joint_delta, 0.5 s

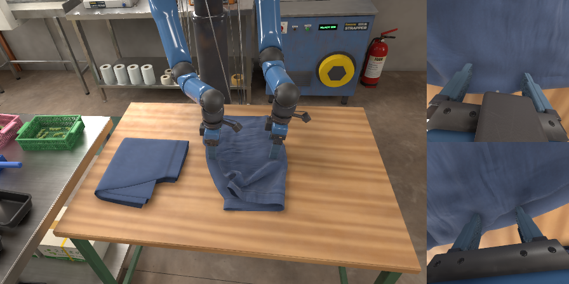R joints -13 25 82 -3 -111 119, 557 -113 17, -5 -6 -100, 96 -28 -3, 60. L joints -9 31 73 8 -105 -95, 602 102 26, -4 -14 -99, -96 28 0, 90. Torso joints 632. Base. Camera 1371 -186 786, -74 7 -67, 16 98 -8

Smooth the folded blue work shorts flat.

R499498494500508501499 L500501497500501500500 B500500500
